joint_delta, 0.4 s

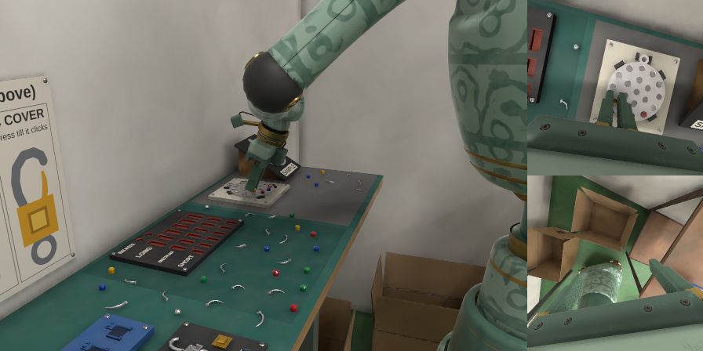R joints 32 -10 16 91 96 155 97, 479 -267 153, 0 0 -100, 0 -100 0, 110. L joints 9 49 -28 96 51 -89 109, 397 445 39, 21 30 -93, 81 -58 0, 8. Torso joints 420. Base. Camera -585 639 392, 93 -21 -31, -22 -97 -1

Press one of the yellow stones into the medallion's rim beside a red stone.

R503499499495503495507500 L507481489455473539476492 B500500500
